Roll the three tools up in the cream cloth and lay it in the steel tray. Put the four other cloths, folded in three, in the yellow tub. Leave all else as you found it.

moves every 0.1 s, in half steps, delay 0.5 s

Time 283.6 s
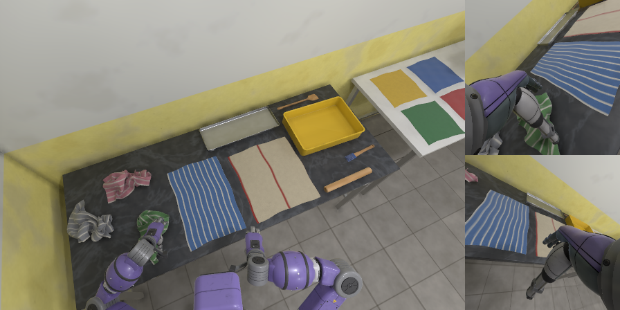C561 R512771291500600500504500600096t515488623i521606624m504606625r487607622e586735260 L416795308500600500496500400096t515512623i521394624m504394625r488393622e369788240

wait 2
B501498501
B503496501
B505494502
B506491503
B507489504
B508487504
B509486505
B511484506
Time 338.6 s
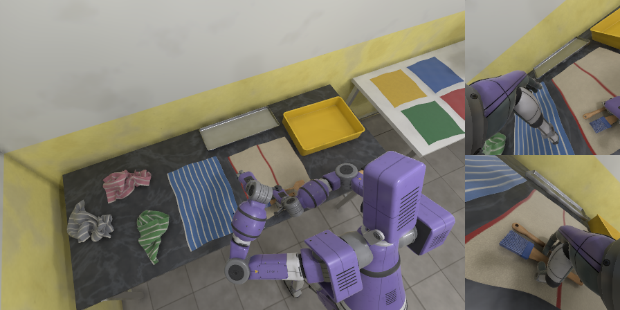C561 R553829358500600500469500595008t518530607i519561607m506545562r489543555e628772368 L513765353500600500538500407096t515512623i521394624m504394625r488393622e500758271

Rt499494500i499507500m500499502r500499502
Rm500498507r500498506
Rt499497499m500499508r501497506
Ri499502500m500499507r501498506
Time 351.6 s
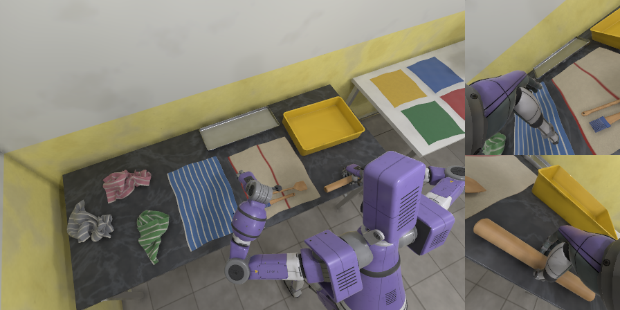C561 R655824387506599487461515591031t515523624i521569625m504569625r487568622e730746351 L513765353500600500538500407096t515512623i521394624m504394625r488393622e500758271

R499484502498500499500
R494468504496500499500
R478456509494500498500
R462452512494500498500
R442460513e459504549
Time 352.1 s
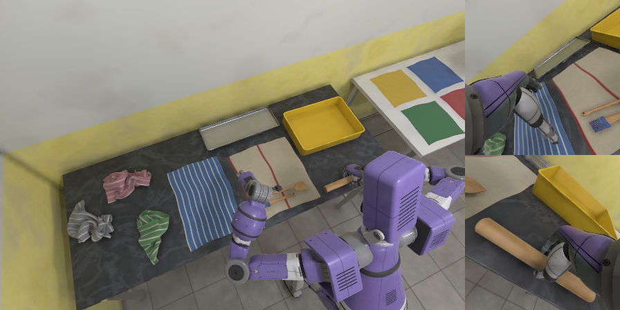C561 R655824387506599487461514591030t515523624i520568625m503568625r487568622e730746351 L513765353500600500538500407096t515512623i521394624m504394625r488393622e500757271

R426476512501502498500
R416484508t500534487
R417488506
R418490505
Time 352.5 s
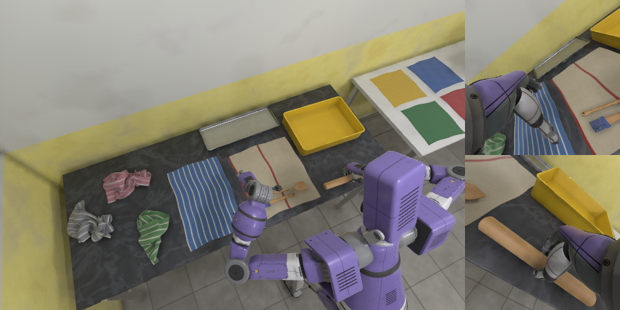C561 R652817388507598484461518591030t517523624i520569625m503568625r488567622e728745354 L514765353500600500538500407096t515512623i521394624m504394625r488393622e500757271

R416492502501500503500
R415494501
R415494501e415506542
R416496498502502501500
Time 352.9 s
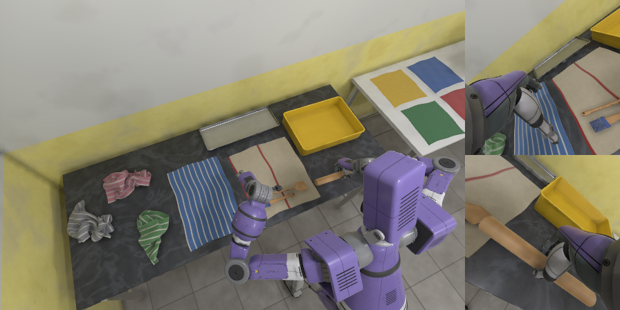C561 R636812390508598483462518591030t517523624i520569625m503568625r488567622e715749368 L513765353500600500538500407096t515512623i521394624m504394625r488393622e500757271

R417496496t499533487i501479493
R417498494
R417498496
R417502494502500501500
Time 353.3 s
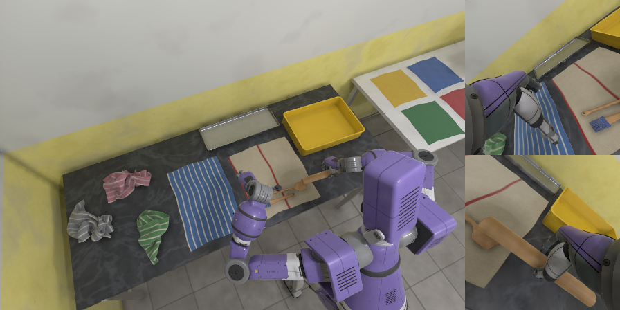C561 R618811391507598483462518591030t517523624i520569625m503568625r488567622e698752378 L513765353500600500538500407096t515512623i521394624m504394625r488393622e500757271

R416502491
R417504489504502501500
R416504491
R419506490
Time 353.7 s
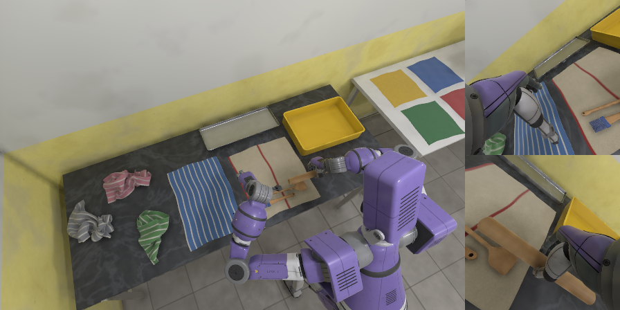C561 R600811390507598484463517591030t516523624i521568625m503568625r488567622e680754383 L513765353500600500538500407096t515512623i521394624m504394625r488393622e500757271

R419508488
R419512484503502503500
R421516482
R437524482
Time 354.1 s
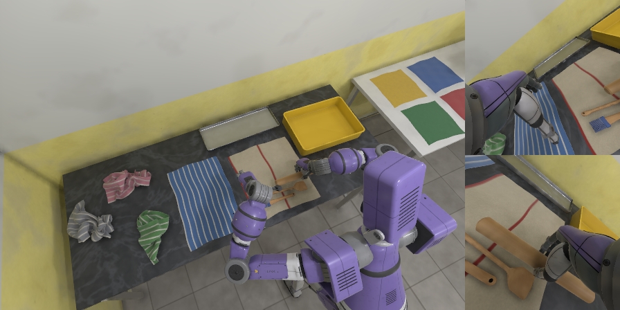C561 R582812389506599485464516592030t516523624i522568625m503568625r488567622e661756384 L513765353500600500538500407096t515512623i521394624m504394625r488393622e500757271

R455530484502500501500
R474532491
R485526495
R494516498
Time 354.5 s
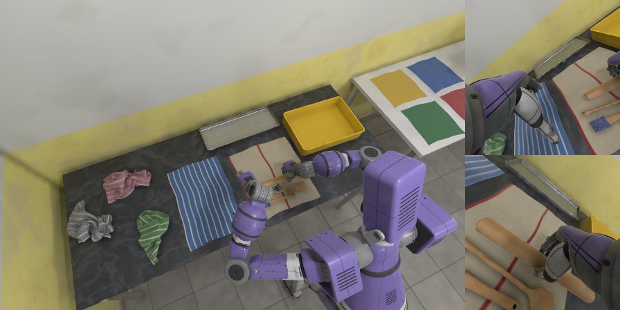C561 R565814386505599486465515592030t516523624i522568625m503568625r488567622e644758381 L513765353500600500538500407096t515512623i521394624m504394625r488393622e500757271

hold
hold
hold
R501500498
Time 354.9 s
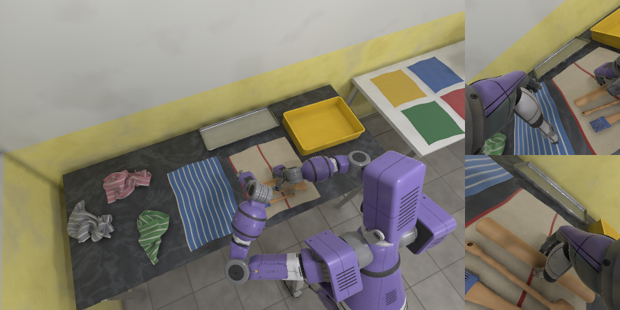C561 R556820384505599487465514593030t516523624i522568625m503568625r488567622e637761377 L513765353500600500538500407096t515512623i521394624m504394625r488393622e500757271

R502502494500498500500
R503504492500496500500
R503504492500496500500
R503502491t499534488i499481493m501490496
R506502489500498500500
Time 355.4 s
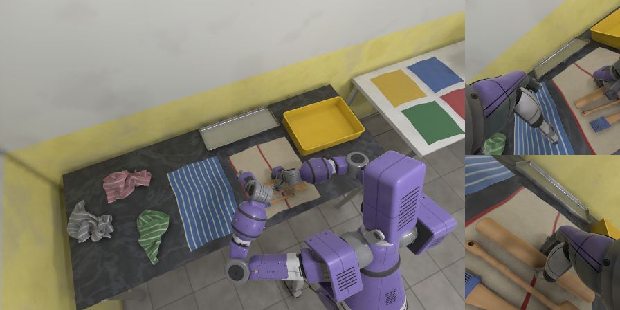C561 R555822384505599487465514593030t516523624i522568625m503568625r488567622e637761377 L513765353500600500538500407096t515512623i521394624m504394625r488393622e500757271

R505500491
R502500494
R501500496
hold
